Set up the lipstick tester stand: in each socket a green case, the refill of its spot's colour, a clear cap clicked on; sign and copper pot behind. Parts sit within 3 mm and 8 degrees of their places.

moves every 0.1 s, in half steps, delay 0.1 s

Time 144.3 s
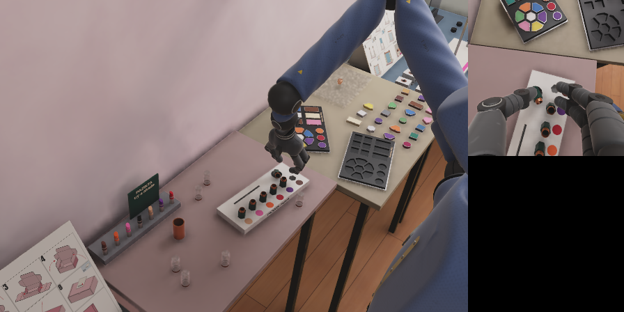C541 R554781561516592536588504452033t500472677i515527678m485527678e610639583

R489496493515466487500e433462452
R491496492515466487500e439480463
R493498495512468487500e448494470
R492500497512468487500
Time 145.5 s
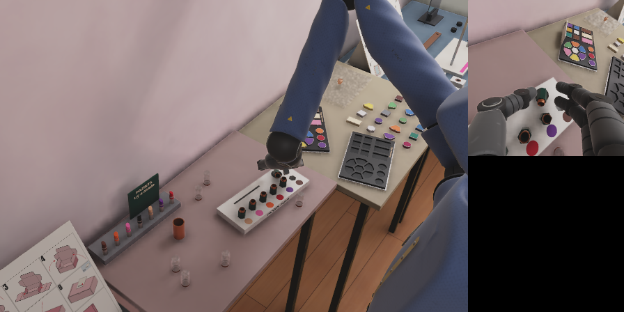C541 R548783560500574568596482519033t500472677i515527678m485527678e574630556

R499504496508482494500
R500502494505488496500
R502502496503492497500
R502502499
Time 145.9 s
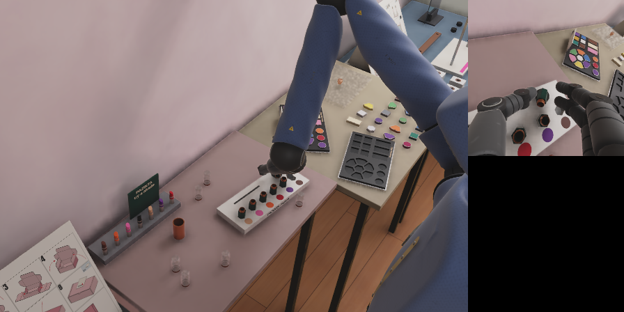C541 R548784560496571570593478528033t500472677i515527678m485527678e571632554

R499502498
hold
hold
R502496496
hold
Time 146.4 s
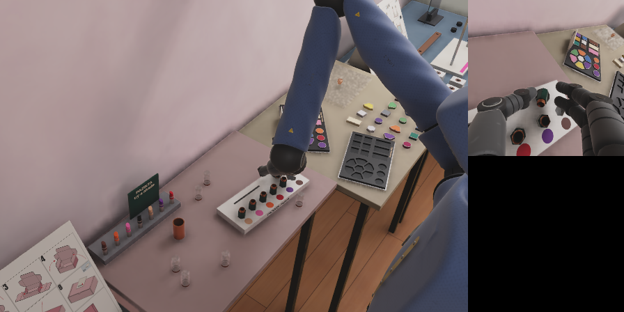C541 R548785560496571570593477529033t500472677i515527678m485527678e570633554

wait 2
R500498497
R499502496500504500500
R498506494500506500500
R499508496
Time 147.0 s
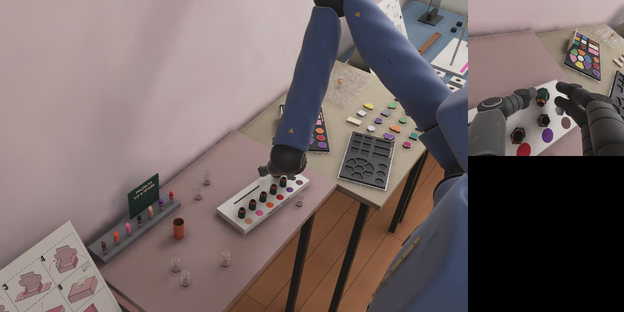C541 R547785560497571570594477527033t500472677i515527678m485527678e568634554

R500510497500502500500
R502510499
R500508497
R500508497
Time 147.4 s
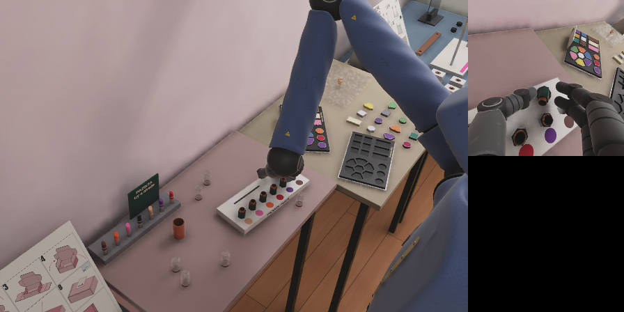C541 R547788560498571570594477526033t500472677i515527678m485527678e567636554

R500508497
R500508497
R500508497
R500506497
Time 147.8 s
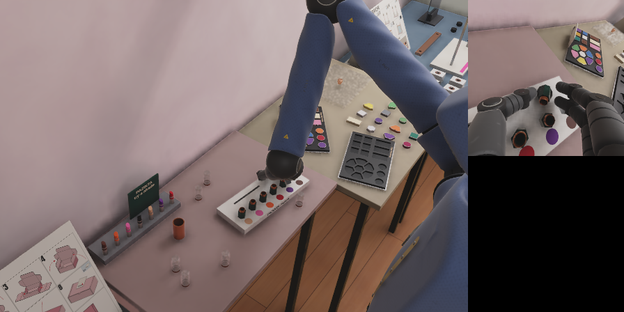C541 R547790560498571570594477526033t500472677i515527678m485527678e566638554

hold
R502502496
hold
R502500499
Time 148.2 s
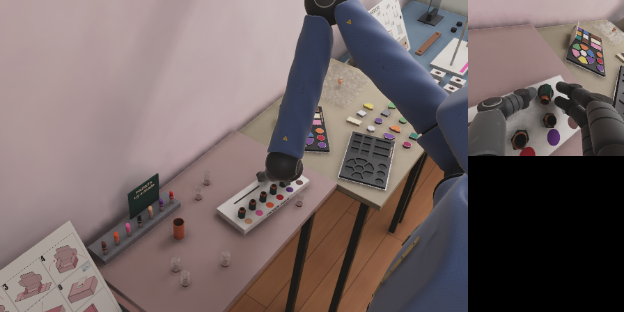C541 R547791560498571570594477526033t500472677i515527678m485527678e565639554

R500498497
hold
hold
Rt500499500
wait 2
Rt500500501i500497501m500497501
Rt500504501
Ri500497501m500496501
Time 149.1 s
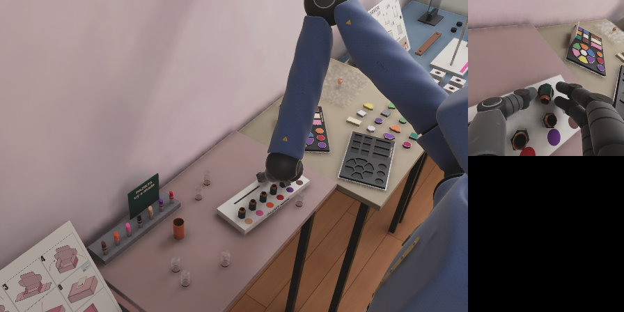C541 R547791559498571570594477526032t500472677i515526678m485526678e565639554

Ri500496500m500495500
Rt500502500i500495499m500495499
Ri500495499m500494499
Rt500502501m500494499
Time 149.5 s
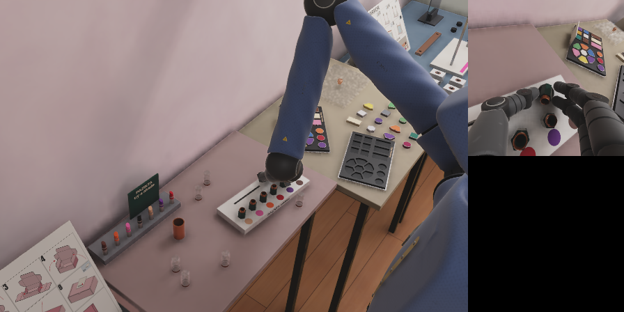C541 R547791560498571570594477526024t500476677i515522679m485522679e565639554

Ri500498500m500495499
Rm500494498
hold
Rm500495499
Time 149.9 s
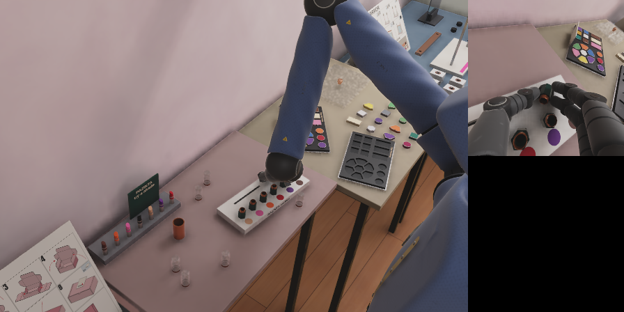C541 R547791559498571570594477526019t500477678i515519678m485518678e565639554

hold
R502496499t500502499
R502486499
R500474497
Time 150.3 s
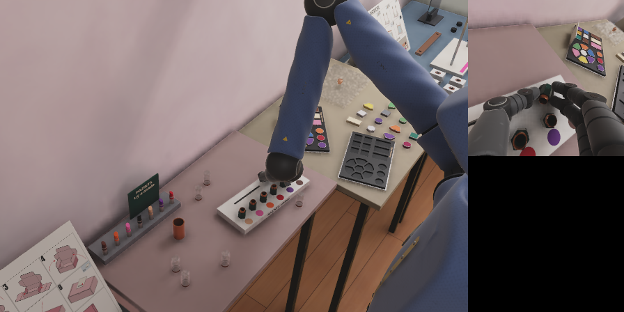C541 R547791560498571570594477526019t500476678i515519678m485517678e566638554

R500468497
R500470497494498500500
R504474499486496499500
R513478502477494498500e611470566
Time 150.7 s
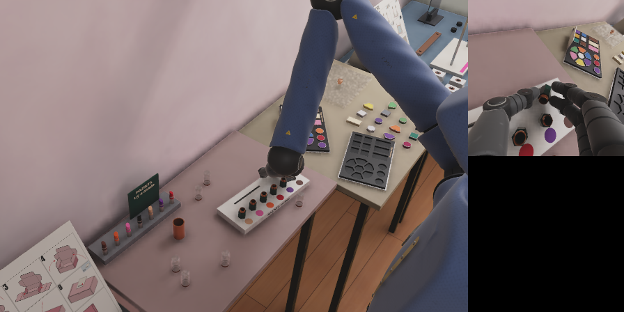C541 R547785559498573568594478527019t500476678i515519678m485517678e574633558

R517482504471490496500e634462567
R515484503466488497500e649474573
R515486503466490497500e658494581
R515488503463490497500e662514580
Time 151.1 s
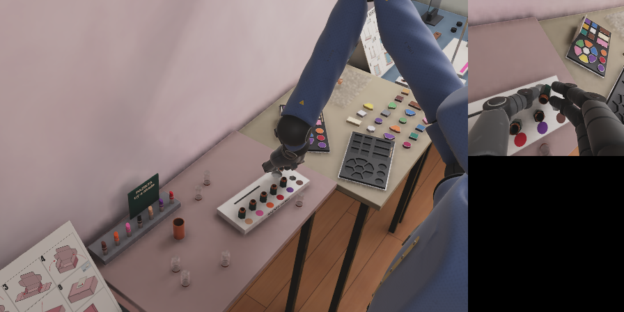C541 R550783560496584554591481536019t500476678i515519678m485517678e595627568

R515490503463488497500
R515490503463488497500
R517492504463490497500
R514490504463490497500e628558554
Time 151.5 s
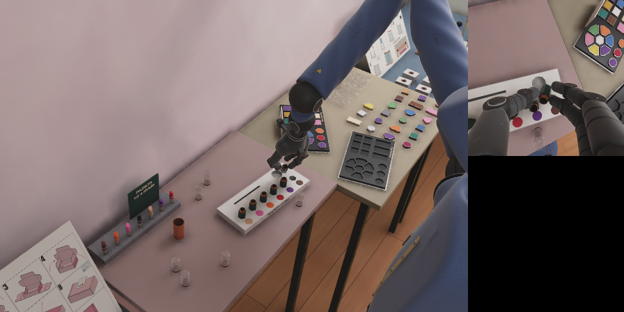C541 R554781561495596527587491548019t500476678i515519678m485517678e632632585

R514492504463488497500e620578555
R517494504465488496500e607590551
R518498506466490497500e593592541
R518500506466490497500e580588535
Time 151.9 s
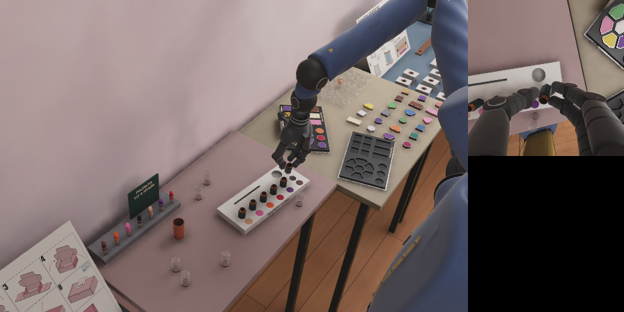C541 R557781561496600505583501555019t500476678i515519678m485517678e649644592

R515504503466490497500e562582529
R513506502471492496500e541572523
R507508502477494498500e524558516
R503508500486496499500e515542511
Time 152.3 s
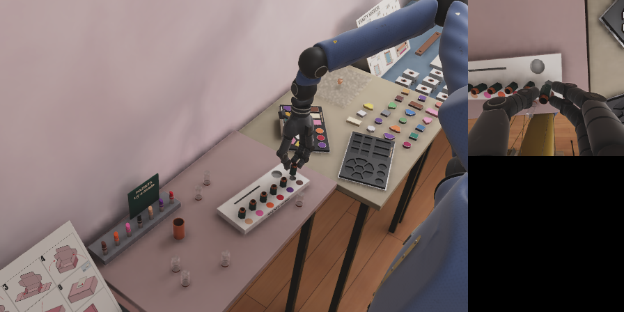C541 R560782562499598481579513559019t500476678i515519678m485517678e662660598

R502506499492496499500e508536509
R502506496
R500504497
hold
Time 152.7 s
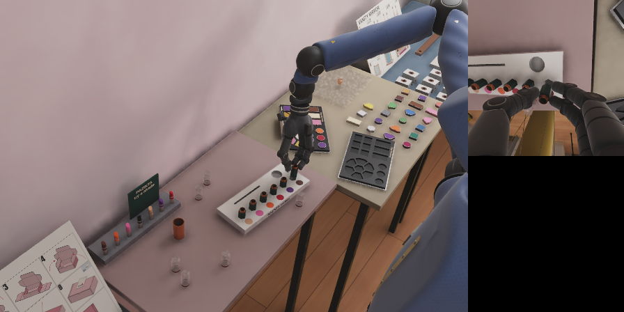C541 R560784562500596473578517560019t500476678i515519678m485517678e664667600

hold
hold
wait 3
R500498497e503512503
R500502500e501518504
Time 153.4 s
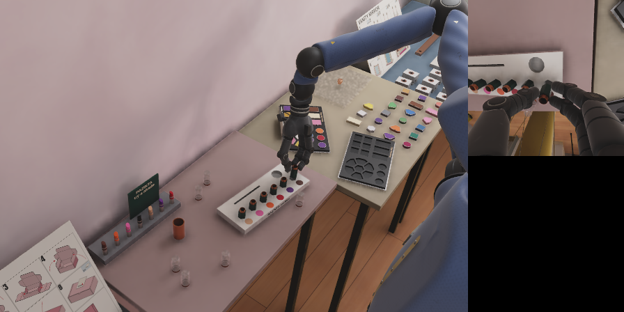C541 R560784562500596473578517561019t500476678i515519678m485517678e664667600

R498506501500498500500e500522506
R498508501e495522504
R500508497e498524504
R500506497e500518503
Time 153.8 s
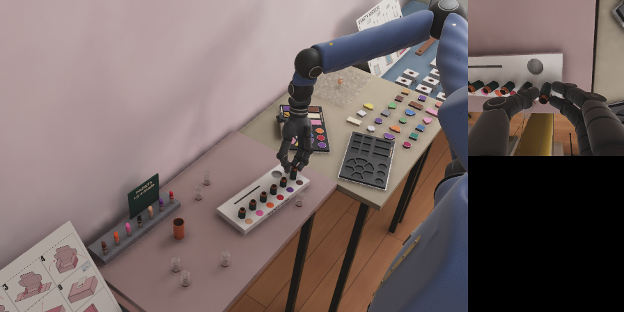C541 R560786563500596473577517561019t500476678i515519678m485517678e663671601

R502508496e503512503
R500508497e498508501
R500508497e498508501
R500508497
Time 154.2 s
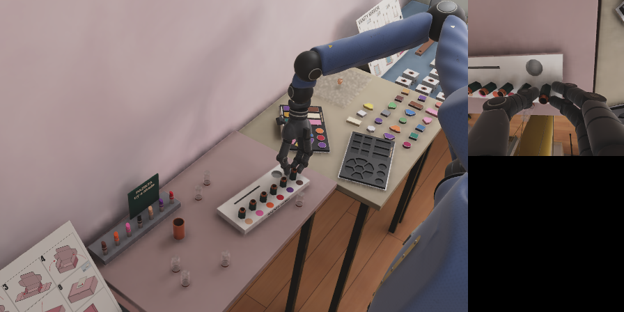C541 R560789563500596473577517561019t500476678i515519678m485517678e663673602

R500508497
R500506497
R500506497
hold
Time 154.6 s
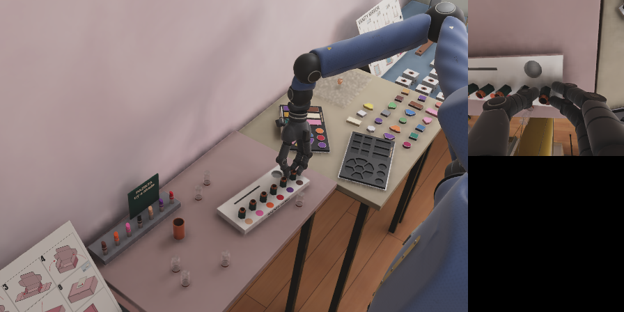C541 R560791563500596473577517561019t500476678i515519678m485517678e663674602

hold
R502500496503500500500
hold
hold
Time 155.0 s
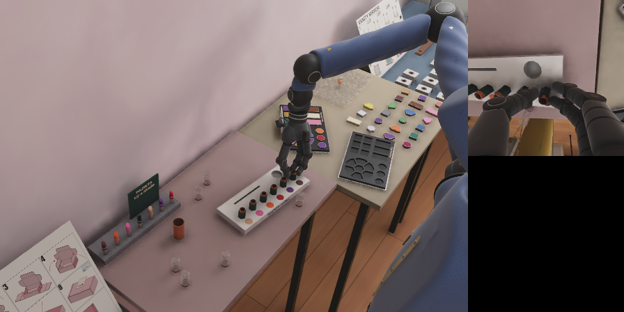C541 R560791563500597474577516561019t500476678i515519678m485517678e663674602

R502500499500500500500m500497499
Rt500501500m500499500
Rt500499500i500501500m500501500
Rt500498500i500502500m500502500
Rt500497500i500504500m500504500
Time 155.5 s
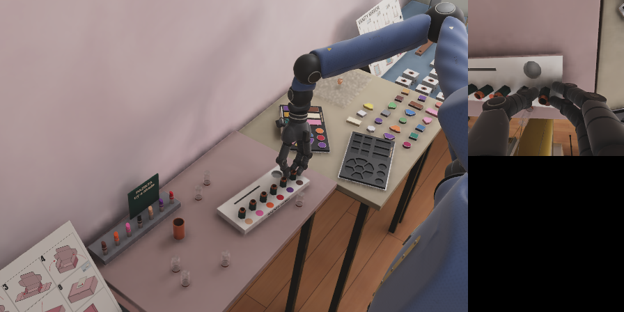C541 R560791563500597474577517561021t500475678i515519678m485517678e663674602

R500498497t500496500i500505500m500505500
Rt500497499i500507500m500506500
Rt500499499i500508501
Rt500501499m500503500
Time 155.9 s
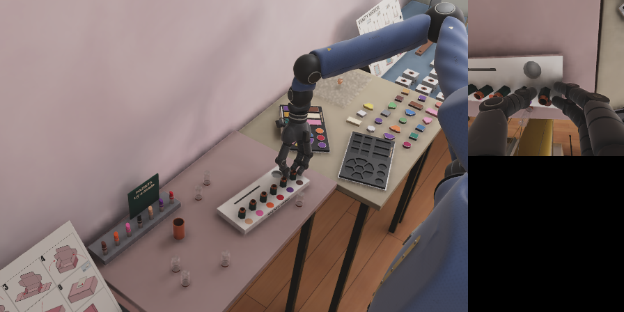C541 R560791563500597474577516561030t500472677i515524677m485524678e663674602

Ri500506501
R500496497
R500480497
R499462496t500501500
R479448484502502499500i500498500
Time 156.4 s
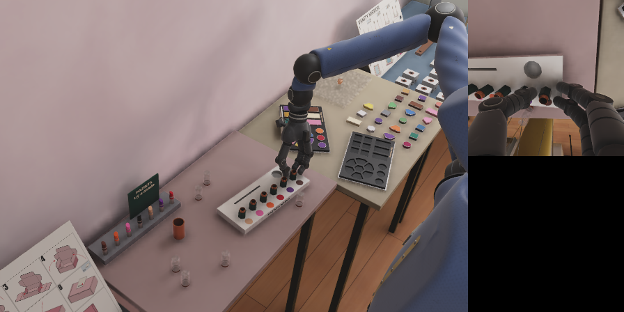C541 R560790563500597474577516561032t500472677i515529678m485525678e663673602

R455444472503506497500i500496500
R427458457505510496500e422464495
R411478447505512496500e400470493
R404490443505512496500e389476490
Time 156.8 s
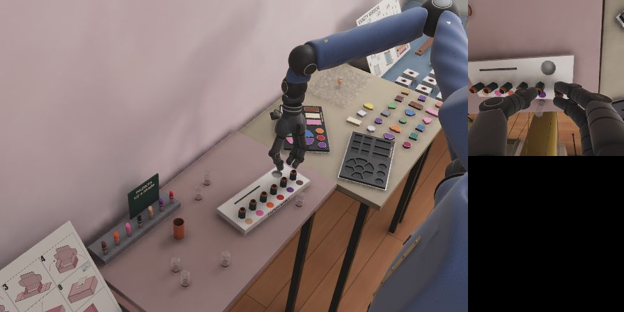C541 R549780557500597476581514558030t500473677i515526678m485525678e648665600

R404492443505514496500e388482485
R404492443505514496500e387486481
R405492444506516498500e387488475
R402492444507516496500e389488471
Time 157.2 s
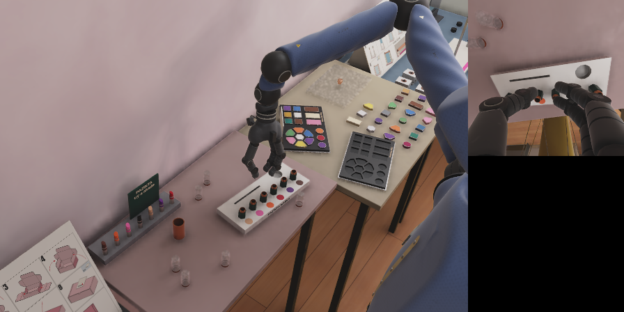C541 R529779545502598480586509550029t500473677i515525678m485525678e623661596

R404492443507516496500e386492465
R404492443507516496500e387494460
R404490443507518496500e391494456
R404492443507518496500e392496450
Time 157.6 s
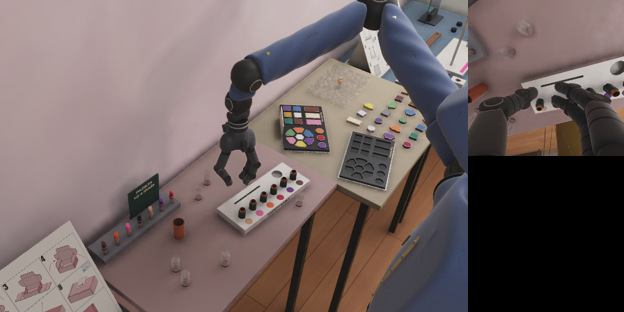C541 R511778535503599484591504541029t500473677i515525678m485525678e604659589

R404492443507518496500e394500446
R402492444507516496500e396498439
R402494444507516496500
R404492443507518496500
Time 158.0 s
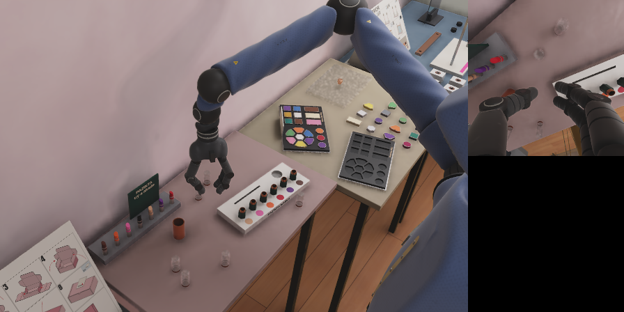C541 R490777524505599488596498529029t500473677i515525678m485525678e581657577

R404492443507518496500
R404492443507516496500e402492410
R404494443507514496500e406476396
R404492443509514498500e409486393
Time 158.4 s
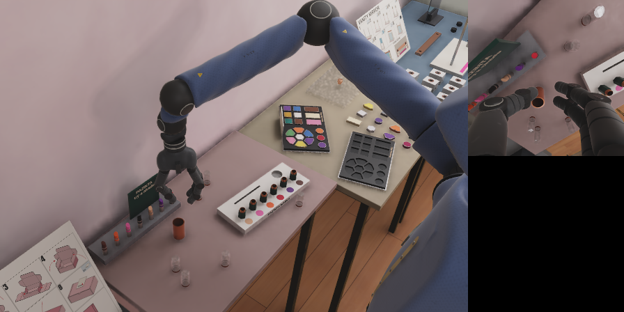C541 R467776511509599493599493515029t500473677i515525678m485525678e555655554

R402490444507514499500e410508395
R404494445506514498500
R406494446506514498500
R419500451506510498500e432512387
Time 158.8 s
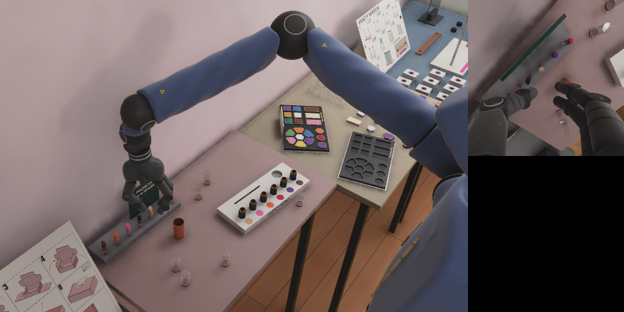C541 R447775499511599496599489505029t500473677i515525678m485525678e538657531

R436506462506508500500e447506401
R461510476
R481514487501502502500
R495514497
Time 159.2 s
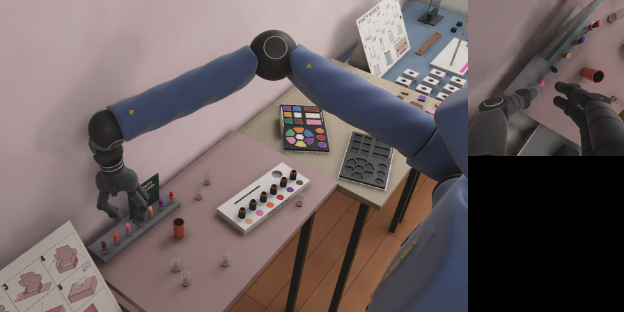C541 R435776492512599498599488499029t500473677i515525678m485525678e530659517

R500510500
R502504499
hold
hold
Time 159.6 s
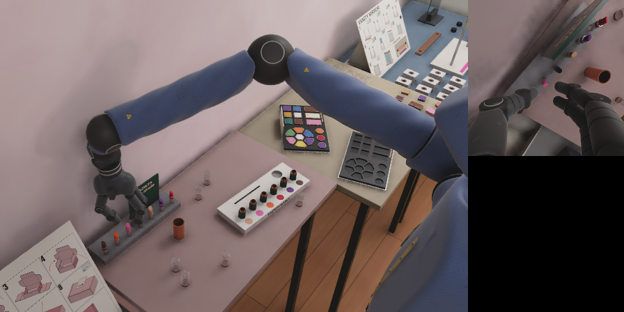C541 R434779492512599498599488499029t500473677i515525678m485525678e530660517

hold
R502498499500502500500
hold
hold
R502498496
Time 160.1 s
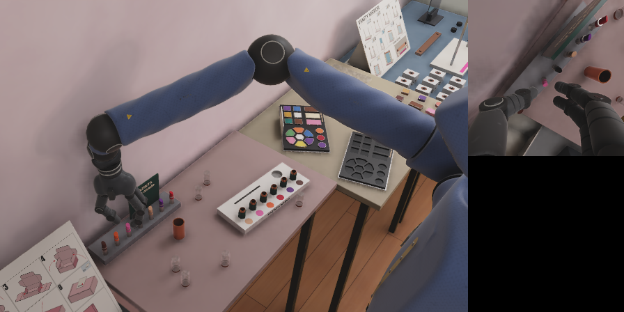C541 R434779492511599498599488499029t500473677i515525678m485525678e530660517

hold
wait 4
R502516496t500502500i500499500m500499500
R503534495t500505498i500497499m500497499
R502544496t500504500i500497500m500496500
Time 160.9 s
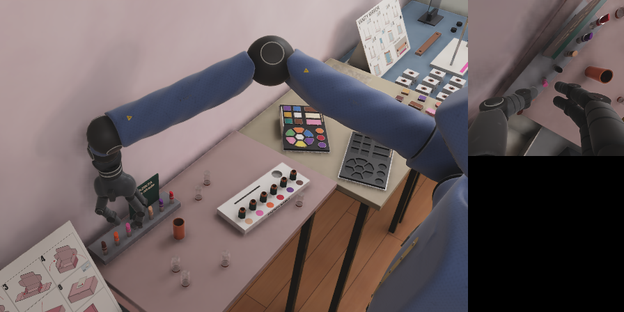C541 R435782492512599498599488499027t500475677i515524678m485524678e529663518

R500540497t500503499m500498499
R500532497t500505499i500496499m500496499
R502522499t500501500i500499500m500499500
R502508499t500503499i500498499m500498500
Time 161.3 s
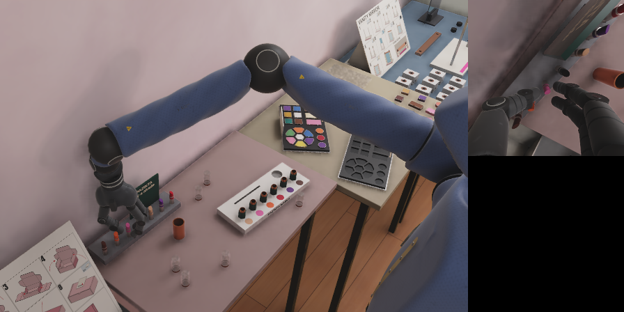C541 R434790492512599498599488499018t500480676i515521677m485520677e528667518

Rt500497501i500500501m500501501
Rt500498501
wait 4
Rt500505500i500494500m500495500
hold
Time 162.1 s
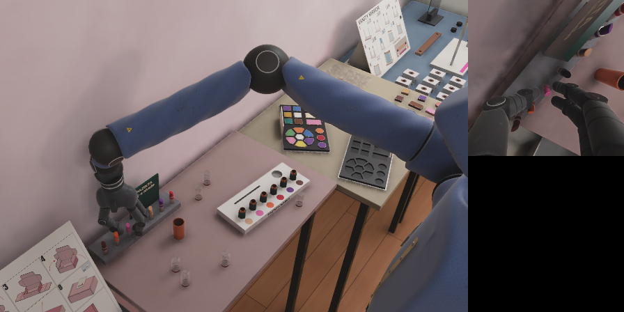C541 R435790492512599498599488499021t500478677i515521678m485521678e528667518

R500498500t500505500i500494500m500495500
Rt500505500i500494500m500495500
Rt500505500i500494500m500495500
R502498496t500502500i500499500m500495500
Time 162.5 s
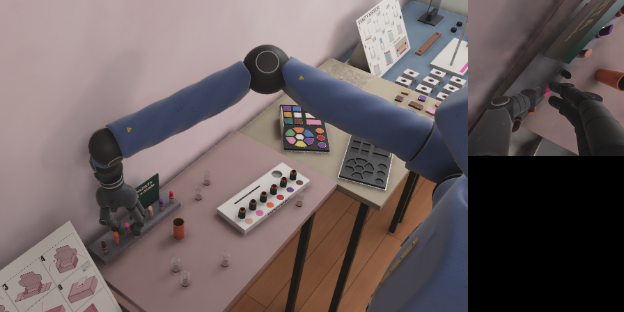C541 R434790492511599498599488499007t500485677i515514679m485514678e528667518

Rt500500499i500499499m500495500
Rm500495500
Rt500503499i500496499m500499500
Rt500507498i500494498m500499498
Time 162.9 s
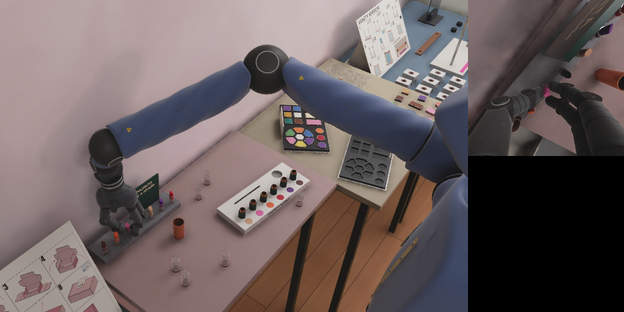C541 R434790492512599498599488499005t500484677i515514679m485509678e528668518

Rt500509497i500492497m500497497
Rt500509497i500491497
hold
Rt500507497
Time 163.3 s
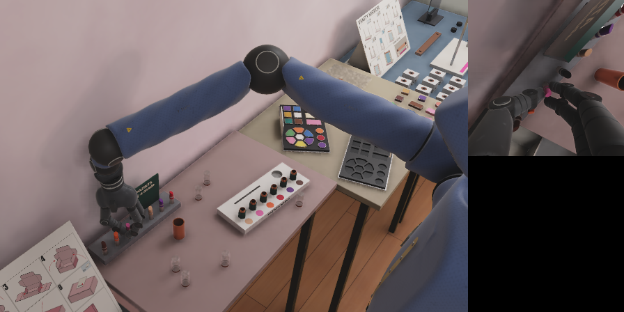C541 R434790492512599498599488499001t500487676i515514679m485507676e528667518

Rm500499500
Ri500490496
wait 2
Rt500512494i500485494m500495498
R502494499t500520490i500479491m500489495
R502482499t500523488i500476489m500488494
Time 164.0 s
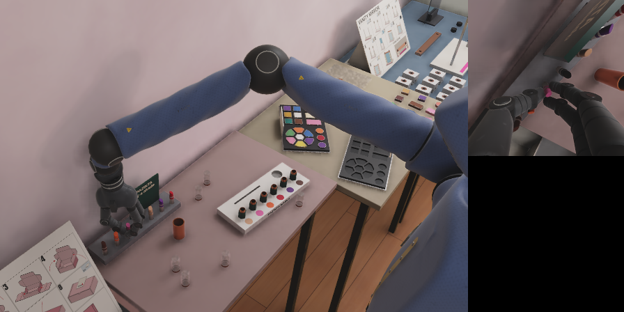C541 R434790492512599498599488499000t500488676i515514679m485504675e528667518

R503466497
R510452499m500492496
R522446505502504499500i500475488
R553450516502508499500t500521489
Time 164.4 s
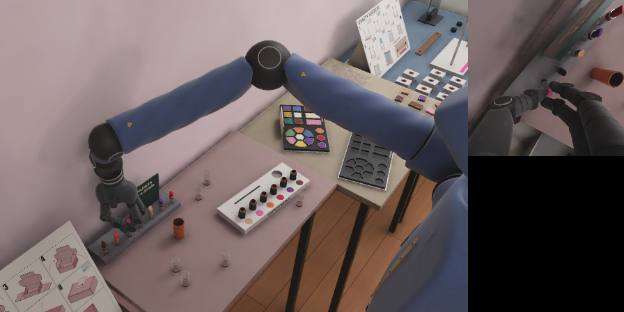C541 R435785492511599498599489499000t500489675i515514679m485500673e529664519

R582458525500510500500
R602468534499512498500
R609476536500514497500e569474593
R609482536500516497500e571480589
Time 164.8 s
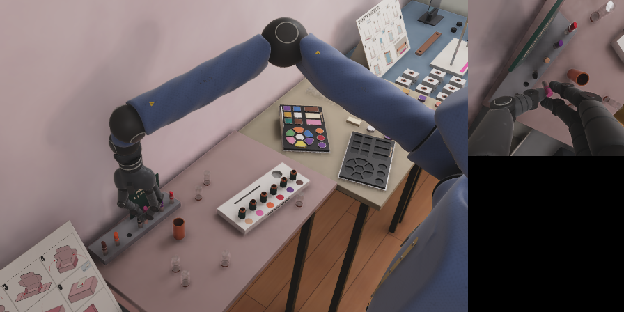C541 R453775498511599498599489490000t500489675i515514679m485500673e544654539

R608482534500516497500e573484585
R608482534499518496500e577488581
R609480533499518496500
R609482533499518496500e581474565
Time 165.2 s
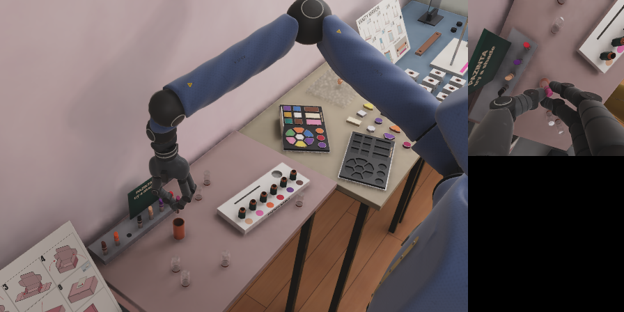C541 R475772506511599497597488478000t500489675i515514679m485500673e561649557

R608482534500516497500e584460552
R608480534500516497500e587468552
R611482534499516496500e589486558
R609484536499516496500e590496560
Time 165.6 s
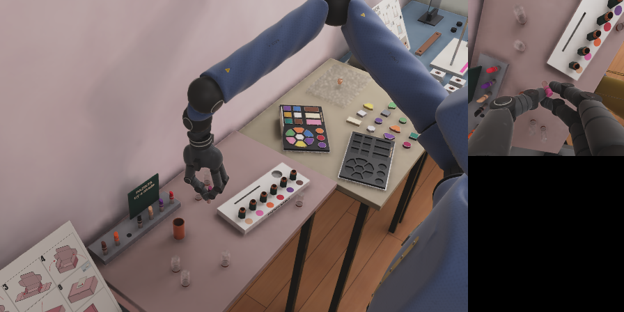C541 R495769513511599496594488468000t500489675i515514679m485500673e575643566

R606490535500516497500e591502557
R600506531500514497500e584512552
R587520525500510497500e569520544
R558528516500508497500e540524532
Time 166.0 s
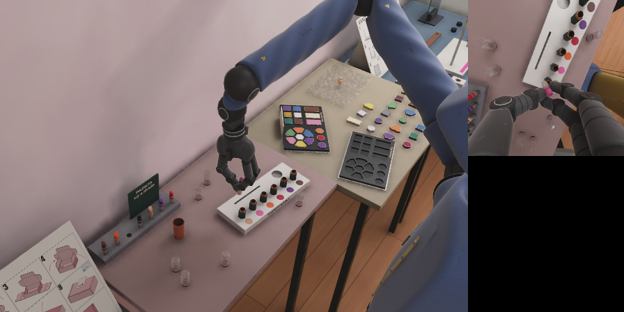C541 R519768521512599494589487457000t500489675i515514679m485500673e598644580

R529530507e514524520
R508526501500502497500e498520510
R503518497e495516504
R500506497e501506504
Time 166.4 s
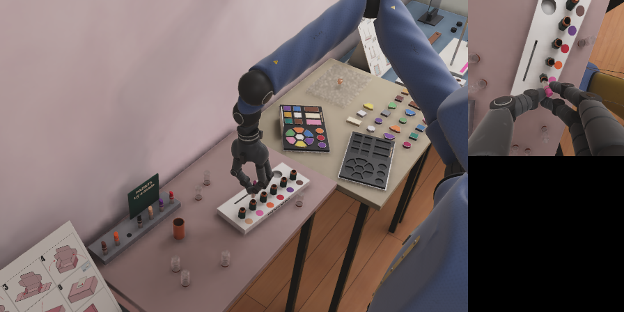C541 R525774523513599493588486455000t500489675i515514679m485500673e600647583

Rt500520490i500474487
hold
hold
hold
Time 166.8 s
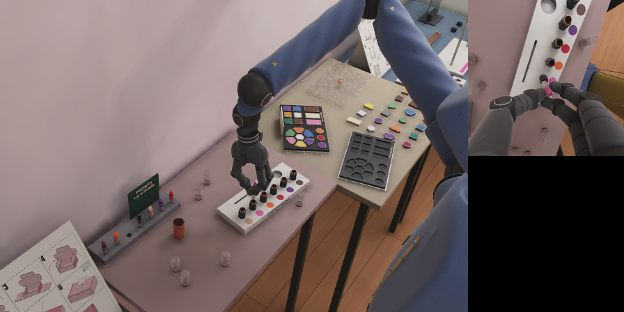C541 R525775523513599493588486455000t500489675i515514679m485500673e600647583

R500498497
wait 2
R500500497
R500504497502500496500
R500508494502500493500
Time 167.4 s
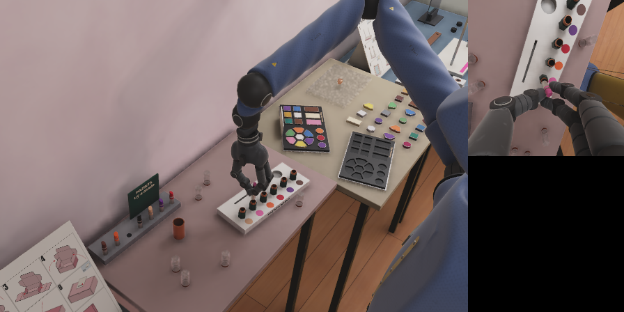C541 R525775523513599494588485455000t500489675i515514679m485500673e598647582

R499510496
R500510497
R502506499
R503504497
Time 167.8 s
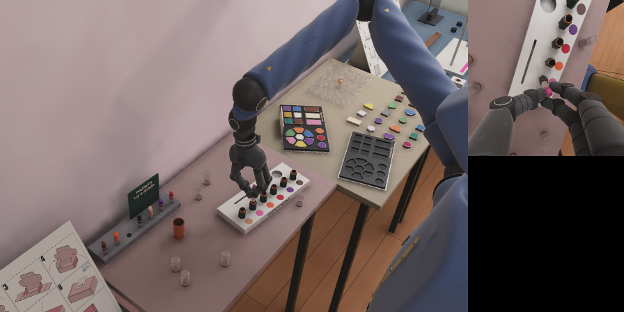C541 R525778523516599494587483455000t500489675i515514679m485500673e596649581

R502504499
R500504497
R500504497
R500504497
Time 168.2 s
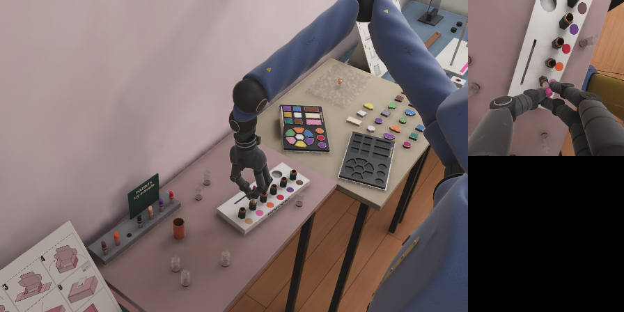C541 R525779523516599494587483455000t500489675i515514679m485500673e596649582

R500506497
R500506497
R500508497
R502508499
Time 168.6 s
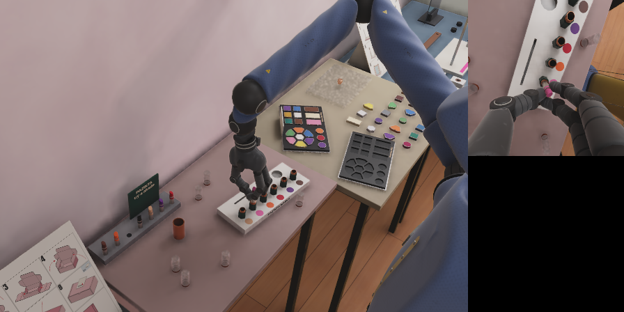C541 R525780523516599494587483455000t500489675i515514679m485500673e595650582

R503510497
R502510496
R500510497
R500510497t500519491i500473487
